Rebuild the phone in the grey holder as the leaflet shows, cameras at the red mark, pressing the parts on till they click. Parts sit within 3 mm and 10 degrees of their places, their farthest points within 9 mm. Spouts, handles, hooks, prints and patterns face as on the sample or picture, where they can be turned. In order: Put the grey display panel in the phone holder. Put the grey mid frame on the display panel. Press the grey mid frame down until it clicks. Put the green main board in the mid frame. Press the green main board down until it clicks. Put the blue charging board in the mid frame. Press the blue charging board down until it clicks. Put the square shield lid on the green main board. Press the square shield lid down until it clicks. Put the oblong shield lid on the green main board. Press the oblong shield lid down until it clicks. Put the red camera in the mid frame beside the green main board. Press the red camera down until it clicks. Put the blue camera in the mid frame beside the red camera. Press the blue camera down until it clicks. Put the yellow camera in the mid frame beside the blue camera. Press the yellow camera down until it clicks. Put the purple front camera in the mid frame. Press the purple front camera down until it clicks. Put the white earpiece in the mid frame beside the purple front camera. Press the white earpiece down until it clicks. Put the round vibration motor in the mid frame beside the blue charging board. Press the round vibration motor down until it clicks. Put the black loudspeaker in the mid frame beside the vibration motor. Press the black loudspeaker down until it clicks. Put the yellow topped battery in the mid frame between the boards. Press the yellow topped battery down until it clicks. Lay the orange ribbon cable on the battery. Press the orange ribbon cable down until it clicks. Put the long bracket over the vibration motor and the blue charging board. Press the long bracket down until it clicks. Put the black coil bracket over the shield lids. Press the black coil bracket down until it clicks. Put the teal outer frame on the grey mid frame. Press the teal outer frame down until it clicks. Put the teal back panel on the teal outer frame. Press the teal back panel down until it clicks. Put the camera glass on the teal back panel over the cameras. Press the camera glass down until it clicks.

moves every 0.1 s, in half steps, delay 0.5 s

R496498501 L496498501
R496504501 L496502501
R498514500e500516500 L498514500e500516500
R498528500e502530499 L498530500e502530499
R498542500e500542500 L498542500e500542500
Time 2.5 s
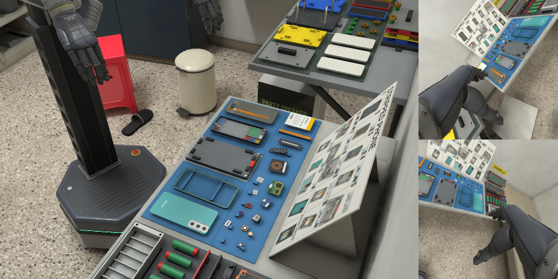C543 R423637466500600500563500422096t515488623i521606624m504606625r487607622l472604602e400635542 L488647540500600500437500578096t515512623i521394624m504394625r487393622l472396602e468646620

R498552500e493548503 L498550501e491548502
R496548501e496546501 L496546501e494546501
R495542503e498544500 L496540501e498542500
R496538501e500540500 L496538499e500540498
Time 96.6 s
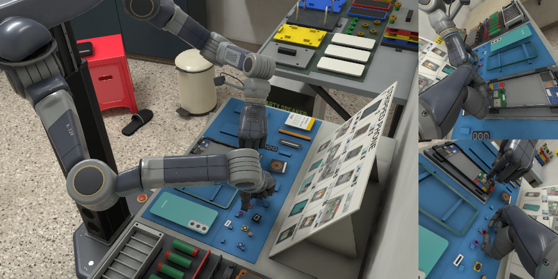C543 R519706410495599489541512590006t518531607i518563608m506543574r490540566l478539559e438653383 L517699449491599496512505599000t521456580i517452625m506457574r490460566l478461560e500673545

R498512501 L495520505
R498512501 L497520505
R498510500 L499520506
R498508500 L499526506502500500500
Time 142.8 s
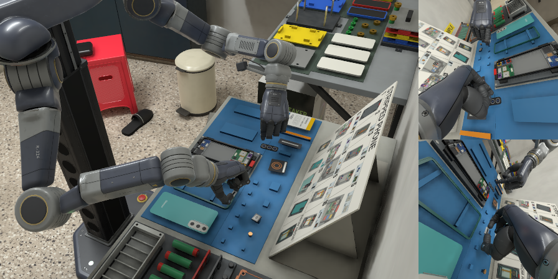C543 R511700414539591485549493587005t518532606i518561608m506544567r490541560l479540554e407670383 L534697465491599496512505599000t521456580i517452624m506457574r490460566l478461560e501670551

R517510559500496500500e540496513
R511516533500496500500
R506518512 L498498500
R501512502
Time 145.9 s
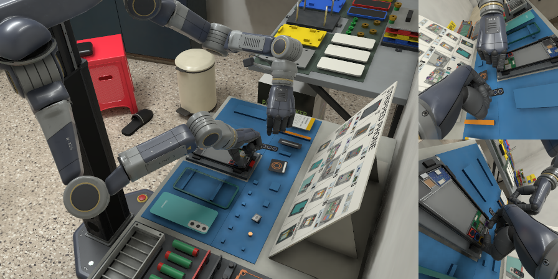C543 R521705447536592487546494589005t517532607i518560608m506544568r490541560l479540554e428671390 L538697468491600496512505599000t521456580i517452624m506457574r490460566l478461560e502668553

Rr500500501
Rl500499501
R498496501 L496498499
R498488500501500502500 L492500492
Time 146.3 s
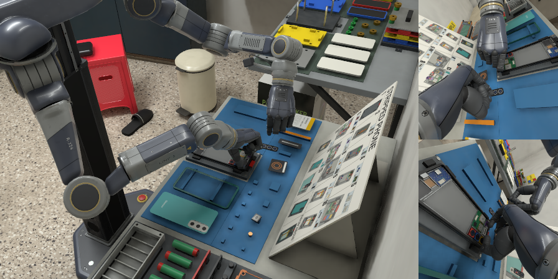C543 R521705447536592487546494589010t517529606i518564608m506544569r490541561l479540555e428671390 L538697468491600496512505599000t521456580i517452624m506457574r490460566l478461560e502668553

R498480491503500505500m500500501r500500501 L483500484
R497480470504498507500m500499502r500500502l501500502 L474500471
R496484446504498511500m500500502 L464502459
R496490421505498514500m500500502r500500502 L455504444
R496496404505498514500l500500501 L451504439
R495498396505496514500e493474476 L452502444e506502475
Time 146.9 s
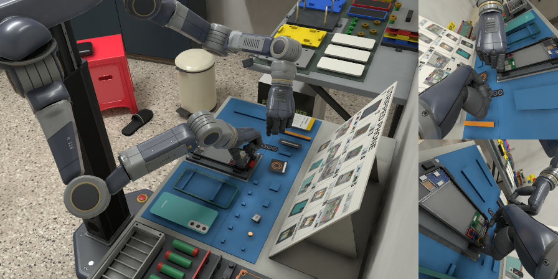C543 R521703447535593488546494589010t517529607i517565608m506544571r490541563l478539557e428671390 L537697467491599496512505599000t521456580i517452624m506457574r490460566l478461560e502669552

R495498396507496516500e501470478 L459502454
R496498394507498516500e508470481 L473502467
R495498396505498515500e514470485 L480502479
R495498398505498514500e522466487 L488498491
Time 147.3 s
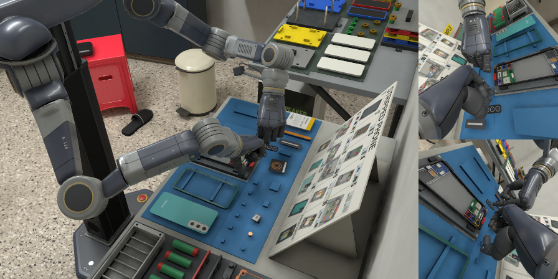C543 R521701433527596492545495589010t517529607i517565608m506544573r491541565l479539559e428667387 L529698457491599496512505599000t521456580i517452624m506457574r490460566l478461560e502670548

R496498404505496514500 L494498499
R496504419503496513500
R498512438503498513500
R498520465504500511500
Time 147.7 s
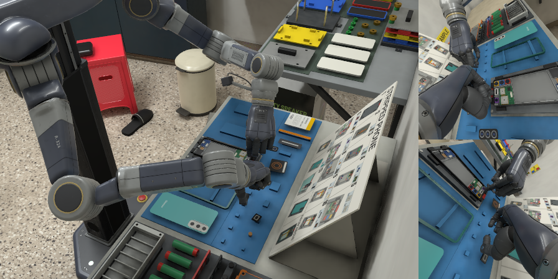C543 R520701410516599497544496590010t517529607i517565608m506544574r491541565l479539559e427662382 L522699448491600496512505599000t521456580i517452624m506457574r490460566l478461560e503671543

R498520489502500509500
R496514499
hold
hold
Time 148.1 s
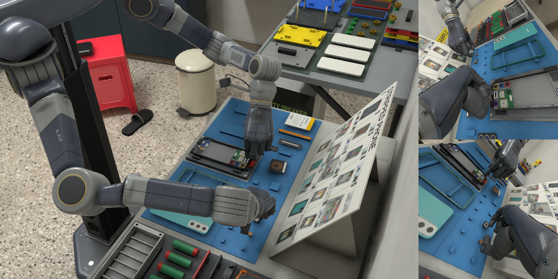C543 R519701391506600501542496591010t517529607i517565608m506544574r491541565l479539559e432655380 L521699447491600496512505599000t521456580i517452624m506457574r490460566l478461560e503671543

hold
R500500502500506500500t500501499i500498499
R500498502500514500500t501504498i501496498m500500499l500500499 L500500502500498500500
R498498501498518500500t500501500i500499500m500500501l500500501
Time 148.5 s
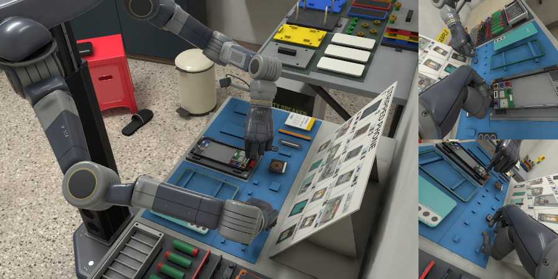C543 R518705388501600503542497591010t517529607i517565608m506544574r491541565l479539559e437652381 L521699447491600496512505599000t521456580i517452624m506457574r490460566l478461560e503671543

R498498501498516500500t501503499i501497499m500500499l500500499 L498498501
R498498501500510500500t501505498i501495498m500500497r499500497l501500498
Rt500499500i500499500m500500501r500499501l501500500
Rt500501500i500498500m500500501r500499500l501500500
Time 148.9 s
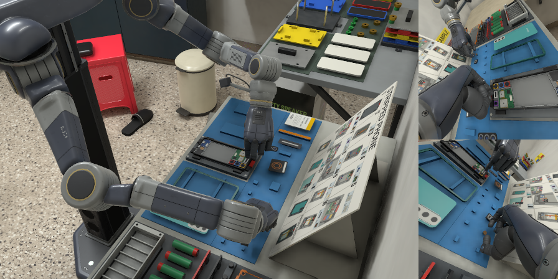C543 R518705388501600503545497589009t517529606i518564608m506544574r491541565l479539559e436653381 L521699447491600496512505599000t521456580i517452624m506457574r490460566l478461560e503671543

Rt499499502i499501502m500500502r500500502l500500502
Rt500501500i500498500l500500501
Rt500500501i500501501
hold
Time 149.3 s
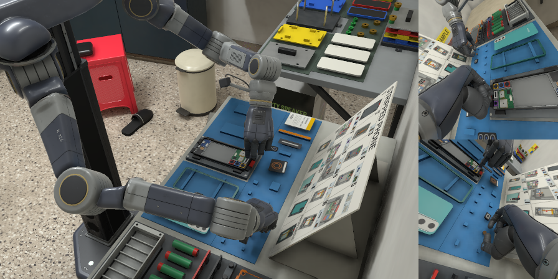C543 R518705388501600502553497585003t518534604i519560606m507544572r490541564l479539558e433655380 L521699447491600496511505599000t521456580i517452624m506457574r490460566l478461560e503671543

R497498503
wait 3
R498502501500498500500 L497504503
R498506501500496500500 L496512507
R498510501500494500500 L496516507
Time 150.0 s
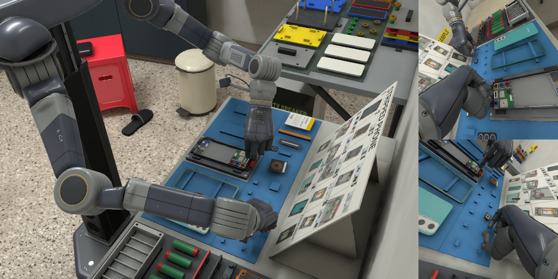C543 R518705388501600502553497585004t517533606i518561608m507544574r490540566l479539560e432655380 L521699447491600496511505599000t521456580i517452624m506457574r490460566l478461560e503671543

R497512503 L497518505
R499512504500498500500 L497518505
R500508502 L499520506
R500504500
L499518506502502500500
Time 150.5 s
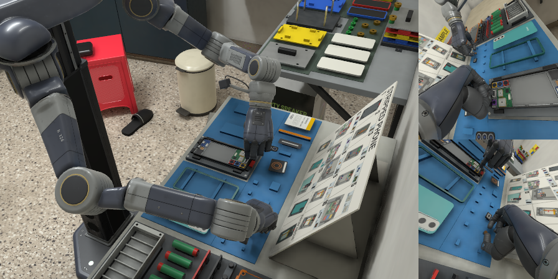C543 R518706388501600502551497586004t517533606i518561608m507544574r490540566l479539560e433655381 L521701448491600496511505599000t521456580i517452624m506457574r490460566l478461560e502672543

hold
R500498502
hold
hold
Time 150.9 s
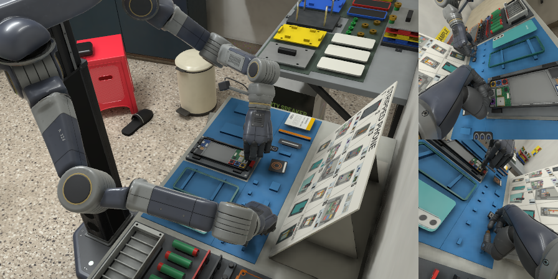C543 R518708388501600502550497587004t517533606i518561608m507544574r490540566l479539560e434656382 L520702448491599495511506599000t521456580i518453624m506457574r490460566l478461560e500673544

hold
hold
R501500502 Li499499500
hold
R501498502
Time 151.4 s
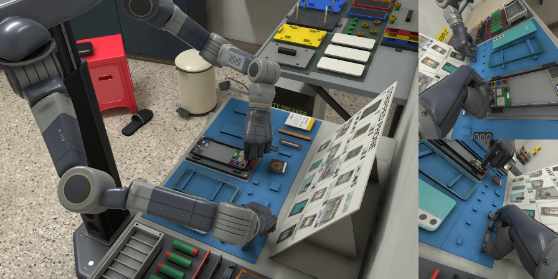C543 R518709388501600502550497587004t517533606i518561608m507544574r490540566l479539560e434656382 L521702448491599494512507599000t521456580i518453624m506457574r490460566l478461560e500673544

Li499498501
Li499497501
Li499498500
Rt500505500i500495500 Li499499500
Li499498500
Ri500495500
Rt500498500i500499500
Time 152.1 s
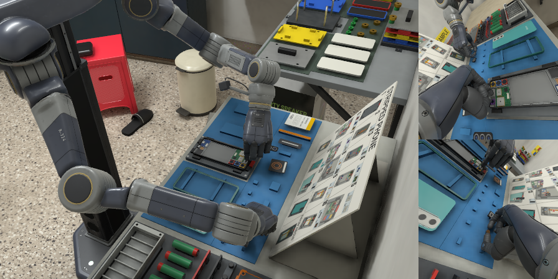C543 R518709388501600502550497587004t517533606i518561608m507544574r490540566l479539560e434656382 L520702448491599494512507599000t521456580i517453624m506457574r490460566l478461560e500673544

Rt500499499i500497498r500500499l500500499
Rt501501498i501496497m500500497r500500497l500500498
R500494502t501503498i501495498l501500497 L499512506
R500482502m500500497r500500497e501488494 L499502506
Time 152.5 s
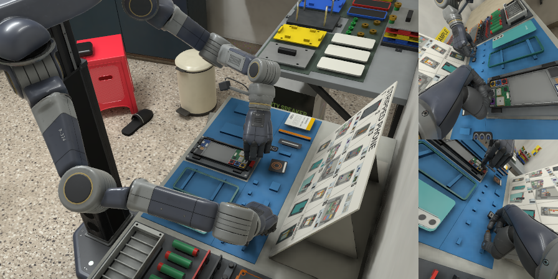C543 R518709388501600502550497587000t517537606i518558608m507544574r490540566l479539560e434656382 L520702448491599494512507599000t521456580i517454624m506457574r490460566l478461560e500673544

R496468507500498500500t500503499i501497499m500500497r500500497l501500497e496484489 L497488512i499497501
R492454519t499502499i500498499m500500497r500500497 L492474525i499497501
R482456543t500502499m500500497r500501498l500501499 L485468546i499498501
R469474573500498500500l500501499 L480480569i500499500
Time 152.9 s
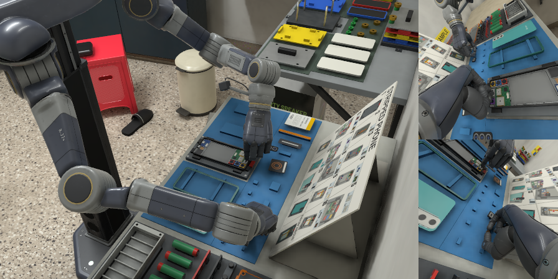C543 R518709388501600502550497587000t518535606i519556607m507544573r490540565l479539559e434656382 L520702448491599494512507599000t521456580i517454624m506457574r490460566l478461560e500673544

R459494595 L476494585e458518556
R458500601 L475498589e450518556
R458500601500498500500 L479498581e450518546
R458500601 L482500568e457514535
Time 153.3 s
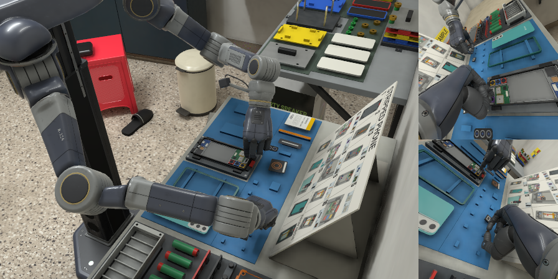C543 R518703390501600503549497587000t518535606i519556608m507544569r490540561l479539555e433654380 L520700451491599496512505599000t521456580i517453624m506457574r490460566l478461560e500673546

R458500601 L484500550
R458500599e487522511 L488500534
R458500599500498500500e493518511 L493500521
R458498599e499518514
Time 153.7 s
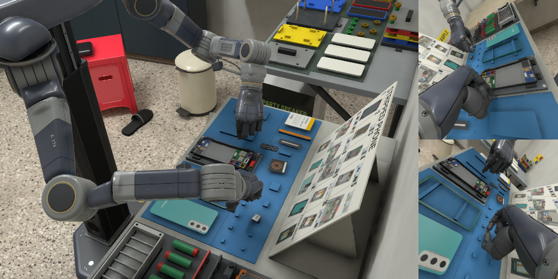C543 R510700408501600502548498587000t518535606i519556608m507544567r490541560l479540554e425660379 L516697467491599495512506599000t521456580i517452624m506457574r490460566l478461560e491677557

R458500599502498500500e504520519
R459500597502498500500e510518519
R463504588
R469512571500498498500
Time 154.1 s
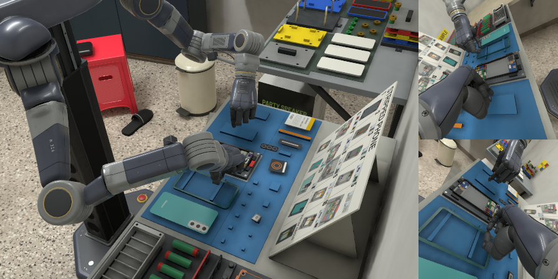C543 R502700430501600502548498588000t518535606i519556608m507544567r490541560l479540554e420666382 L513697479491599495512506599000t521456580i517452624m506457574r490460566l478461560e483680563

R479520546
R489524522500498500500
R497518505
R498510500
